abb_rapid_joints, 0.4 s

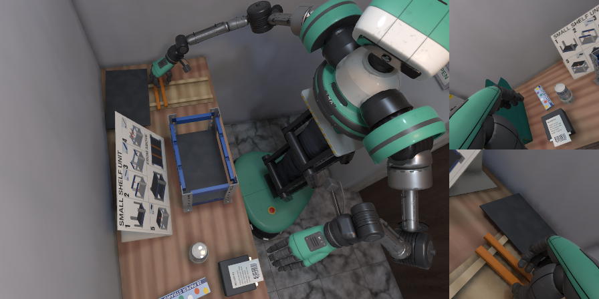R joints 28 56 -40 60 77 -35 -16, 518 -492 75, -1 1 -100, 100 5 -1, 24, tips 15 27 125, 21 66 125, 4 66 125, -12 66 122, -28 69 109. L joints 15 60 16 128 62 -100 25, 398 346 435, 0 0 -100, -100 0 0, 96, tips 15 12 123, 21 -106 124, 4 -106 125, -13 -107 122, -28 -104 102. Torso joints 435. Base. Camera 671 336 1228, -24 -34 -91, -93 36 10
T_ROB_R: MoveAbsJ [28.4,55.7,-39.6,59.7,76.7,-34.6,-16.0], vmax, fine, tool0;
T_ROB_R: g_MoveTo 23.9;
T_ROB_R: Set_thumb [15.1,27.3,124.5];
T_ROB_R: Set_index [21.3,66.2,125.1];
T_ROB_R: Set_middle [4.0,66.1,125.2];
T_ROB_R: Set_ring [-12.0,66.3,122.0];
T_ROB_R: Set_little [-27.5,68.7,109.5];
T_ROB_L: MoveAbsJ [14.9,59.8,15.7,127.8,62.3,-99.7,25.4], vmax, fine, tool0;
T_ROB_L: g_MoveTo 96.0;
T_ROB_L: Set_thumb [15.0,12.0,123.1];
T_ROB_L: Set_index [21.1,-105.7,124.2];
T_ROB_L: Set_middle [4.0,-106.2,125.3];
T_ROB_L: Set_ring [-12.6,-106.9,121.5];
T_ROB_L: Set_little [-28.2,-104.4,102.2];
Set_torso [435.3];
Set_base [0.0,0.0,0.0];

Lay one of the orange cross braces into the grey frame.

T_ROB_R: MoveAbsJ [28.7,54.2,-39.5,57.3,77.1,-33.8,-18.1], vmax, fine, tool0;
T_ROB_R: g_MoveTo 23.5;
T_ROB_R: Set_thumb [15.1,27.9,123.9];
T_ROB_R: Set_index [21.2,66.5,125.3];
T_ROB_R: Set_middle [3.8,65.7,124.9];
T_ROB_R: Set_little [-27.6,68.5,109.4];
Set_base [-0.1,0.1,0.0];
